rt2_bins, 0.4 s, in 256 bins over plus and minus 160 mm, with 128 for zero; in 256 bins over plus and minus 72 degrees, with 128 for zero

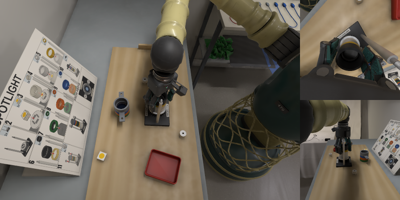R 702 -197 102, 0 0 -100, 98 22 0, 70. Camera 895 86 655, -25 -46 -85, -91 41 5

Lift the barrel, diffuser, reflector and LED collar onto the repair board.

0 128 128 112 128 128 128 95
